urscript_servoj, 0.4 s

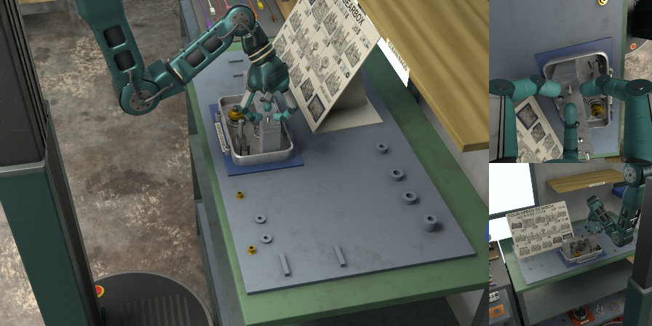R joints -11 4 120 -31 -95 -138, 423 7 1009, 0 0 -100, -74 67 0, 28, tips 0 -23 136, 19 11 136, -19 11 136. Torso joints 829. Base. Camera 151 -1169 1941, 14 73 -66, 98 -19 -1
servoj([-0.1877, 0.0638, 2.0863, -0.5423, -1.6621, -2.4092])
rq_move(206)
set_thumb([0.000, -0.023, 0.136])
set_index([0.019, 0.011, 0.136])
set_middle([-0.019, 0.011, 0.136])
set_torso([0.829])
set_base([0.000, 0.000, 0.0000])

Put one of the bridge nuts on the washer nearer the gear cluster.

servoj([-0.1136, 0.0068, 2.1700, -0.5346, -1.6773, -2.4352])
rq_move(200)
set_thumb([0.000, -0.024, 0.136])
set_index([0.021, 0.012, 0.136])
set_middle([-0.021, 0.013, 0.136])
